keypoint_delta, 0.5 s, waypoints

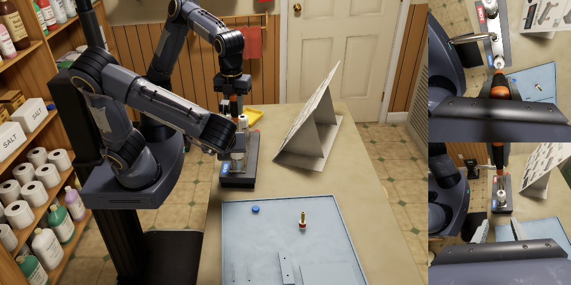R -19 583 810, 6 71 70, 100 0 -9, 48. L 11 569 1001, 0 100 1, 92 0 -39, 29. Base. Camera 867, -6 57 82, 100 10 0

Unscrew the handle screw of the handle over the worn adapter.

R500500500 L498500498455500498545500500 B500500500
